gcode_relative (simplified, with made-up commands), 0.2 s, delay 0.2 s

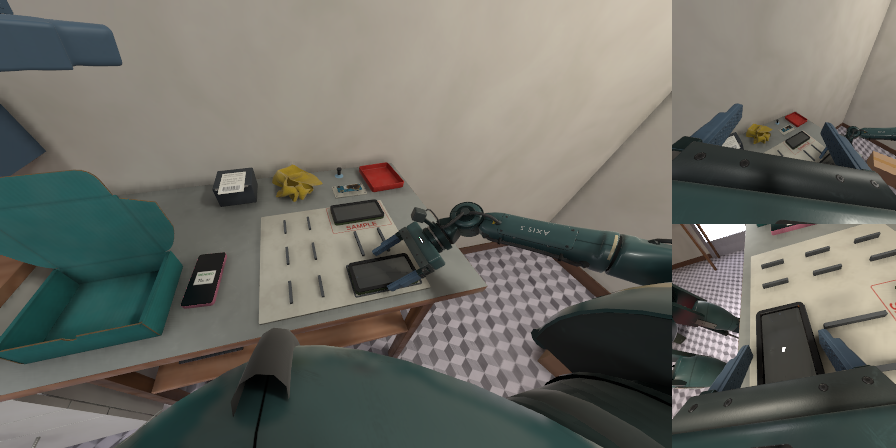R 384 -205 33, 1 80 -60, 100 -1 0, 92. L 354 135 482, 78 -61 -14, -63 -75 -20, 110. Base. Head -13 45. Camera 109 -19 489, 69 -16 -70, -23 -97 0

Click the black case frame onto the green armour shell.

T1 G91 G1 X0.0 Y0.0 Z3.2
